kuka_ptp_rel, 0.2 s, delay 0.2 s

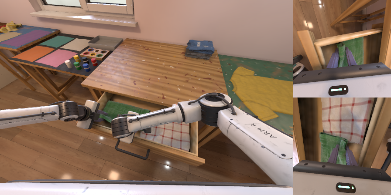R joints 65 -4 -105 91 42 -90 28, 403 59 732, 42 -12 -90, -87 25 -43, 27. L joints 72 63 -108 113 43 -46 -34, 462 266 732, 42 -12 -90, 87 -24 43, 28. Torso joints 341. Base. Camera 146 1 1305, 63 1 -77, 1 -100 0

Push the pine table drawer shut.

R: PTP_REL {A1 0.05, A2 0.52, A3 1.29, A4 -0.03, A5 1.91, A6 0.41, A7 -1.37}
L: PTP_REL {A1 1.20, A2 -0.46, A3 -0.16, A4 -0.31, A5 3.57, A6 -1.56, A7 -1.85}
